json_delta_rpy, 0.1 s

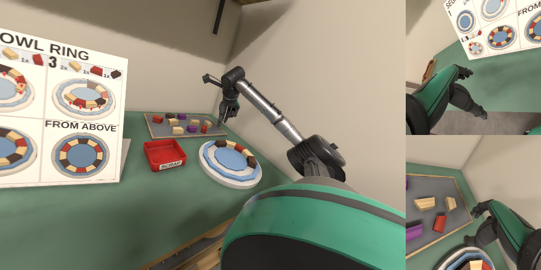R 451 -618 86, -6 0 -100, 25 -97 -1, 56, tips 15 12 124, 24 83 126, 7 82 126, -10 41 66, -21 39 60. L 433 148 124, 1 0 -100, -100 0 -1, 96, tips 15 12 123, 21 -106 124, 4 -106 125, -12 -107 122, -28 -104 102. Base. Head -52 18. Camera 201 -74 312, 45 -75 -48, -75 -61 25

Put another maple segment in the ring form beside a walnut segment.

{"right": {"position": {"x": 14.6, "y": -5.7, "z": -0.4}, "rotation": {"roll": -0.1, "pitch": -0.5, "yaw": -7.6}, "grip": 0.59}}
